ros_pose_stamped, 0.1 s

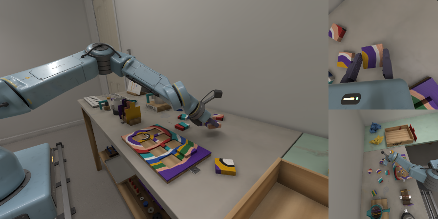R 708 -189 59, 69 -32 -65, -44 -90 -2, 49. Camera 252 -495 302, 56 77 -32, 79 -60 -6
pose: {position: {x: 0.7082, y: -0.1893, z: 0.0586}, orientation: {x: 0.884, y: -0.207, z: 0.411, w: 0.087}}
gripper: {position: 0.0491}

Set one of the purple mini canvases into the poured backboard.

pose: {position: {x: 0.6993, y: -0.1749, z: 0.0672}, orientation: {x: 0.898, y: -0.138, z: 0.415, w: 0.050}}
gripper: {position: 0.0431}
